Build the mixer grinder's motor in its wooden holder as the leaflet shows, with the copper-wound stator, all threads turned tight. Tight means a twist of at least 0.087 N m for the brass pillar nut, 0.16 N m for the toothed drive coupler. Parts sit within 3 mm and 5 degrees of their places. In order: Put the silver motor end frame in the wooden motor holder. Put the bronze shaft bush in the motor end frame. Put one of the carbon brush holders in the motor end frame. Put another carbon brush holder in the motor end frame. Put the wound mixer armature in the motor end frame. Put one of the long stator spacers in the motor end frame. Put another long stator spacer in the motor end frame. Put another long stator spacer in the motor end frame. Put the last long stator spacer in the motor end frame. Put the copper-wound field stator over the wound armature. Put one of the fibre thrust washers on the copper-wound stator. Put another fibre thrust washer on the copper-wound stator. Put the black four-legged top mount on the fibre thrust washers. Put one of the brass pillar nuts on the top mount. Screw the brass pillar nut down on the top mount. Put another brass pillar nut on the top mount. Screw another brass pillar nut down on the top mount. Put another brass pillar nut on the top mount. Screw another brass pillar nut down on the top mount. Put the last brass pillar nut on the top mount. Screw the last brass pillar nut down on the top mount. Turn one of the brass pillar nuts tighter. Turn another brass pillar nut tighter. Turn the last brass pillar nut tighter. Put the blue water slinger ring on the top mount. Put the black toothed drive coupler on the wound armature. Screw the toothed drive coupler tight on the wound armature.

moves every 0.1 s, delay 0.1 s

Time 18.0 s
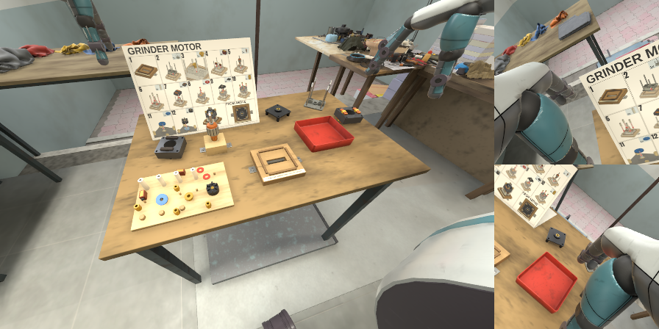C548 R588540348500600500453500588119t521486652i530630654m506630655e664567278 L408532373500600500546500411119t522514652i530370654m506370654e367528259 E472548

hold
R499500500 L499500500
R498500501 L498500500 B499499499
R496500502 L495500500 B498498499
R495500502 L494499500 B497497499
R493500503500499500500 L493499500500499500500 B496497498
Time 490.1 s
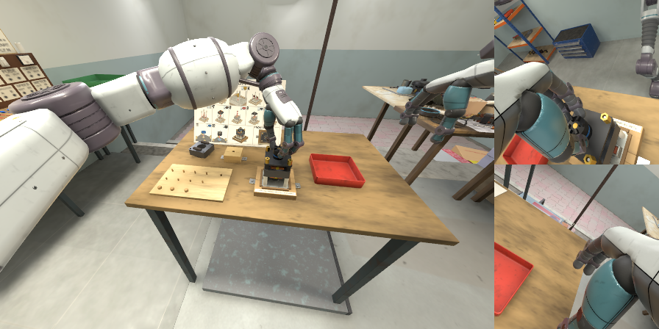C538 R621553354500600499512501599090t522503653i534613655m509613654e666519226 L524569354501600500454501589024t521464653i534420655m509420654e419535327 E504538

L501499500500552502500e555493508
L501500500501546502500e544479504
L501499499501541502500t502487497i498510497e533450497
L500499499501528502500t500494499i499505499m500502499e522452495
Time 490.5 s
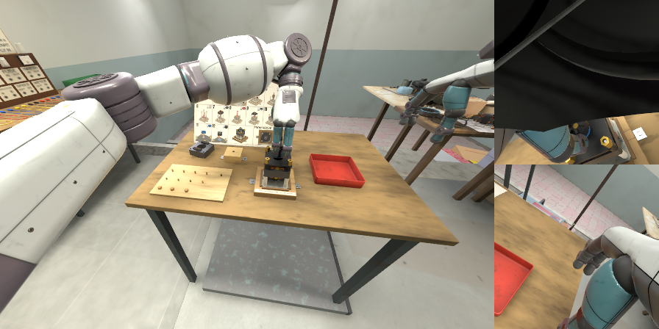C538 R621553354500600499512501599090t522503653i534613655m509613654e666519226 L524569354501600499521501598024t521465653i534420655m509420654e437525329 E504538

L500499500t499500500i500499500m500499500
L499499501501502501500t499500500
L499500501t499500500i500499500m500499500
Lt500500499i500499500m500499500
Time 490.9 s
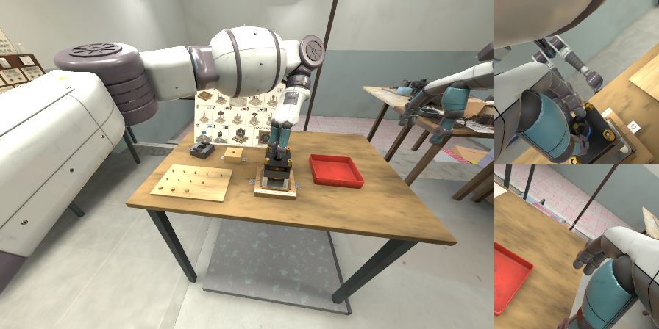C538 R621554355499600499512501599090t522503653i534613655m509613654e666519226 L524570354500600500531500595027t520466653i535418655m509419654e440520328 E504538

Lt500501500i500498500m500498500
Lt500505500i500494500m500494500
Lt501506500m500494500
Li499496500m500496500
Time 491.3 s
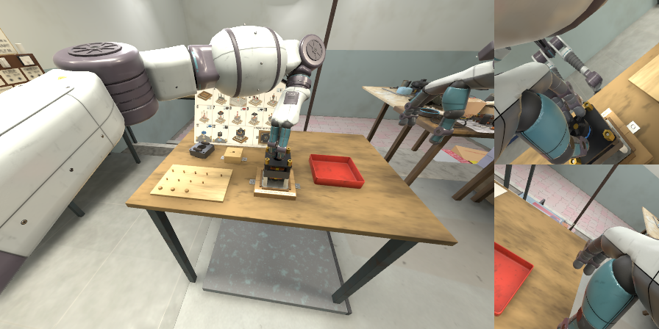C538 R621554355499600499512501599090t522503653i534613655m509613654e666519227 L524570354500600500531500595036t520470653i535413655m509413655e440520329 E504538

Lt501501500i499499500m500499500
hold
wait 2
L500500500500477500500e484498499
L500500499500454500500
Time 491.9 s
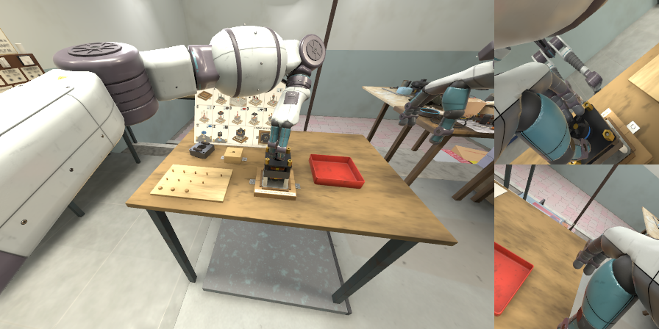C538 R621554355499600499512501599090t522503653i534613655m509613654e666519227 L524570354500600500528500596039t521471653i534412655m509412655e438520328 E504538

L497500500500443500500e449498494
L497499500500442499500e442495490
L497498499500442498500e438491485
L499499498500443498500e437488480
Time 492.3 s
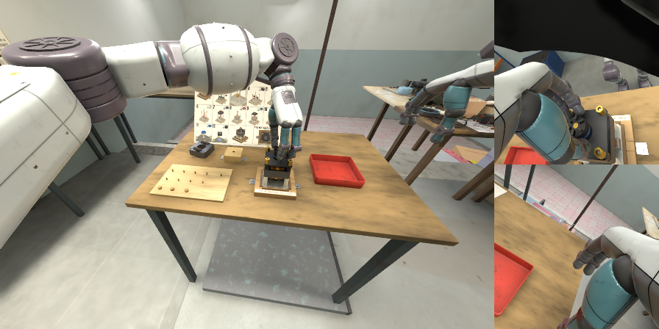C538 R621553355499600499512501599090t522503653i534613655m509613654e666519226 L524570354498600501450498586038t521471653i534412655m509412655e416517324 E504538

L499499499500444498500e444480477
L499499499500447497500
L499499499500452497500e462468474
L500498498500457498500
